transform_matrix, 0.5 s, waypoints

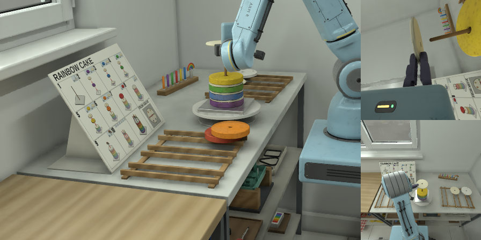R 446 -15 253, 44 -90 -5, 0 6 -100, 7. Base. Camera -19 1576 570, 35 -88 -31, -94 -35 -5
matrix: -0.898 -0.002 0.441 0.446 -0.440 0.060 -0.896 -0.015 -0.024 -0.998 -0.054 0.253; gripper: 0.007
base: 0.000 0.000 0.000

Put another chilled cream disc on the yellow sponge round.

matrix: -0.909 -0.007 0.417 0.446 -0.417 0.054 -0.907 -0.013 -0.016 -0.999 -0.052 0.247; gripper: 0.008
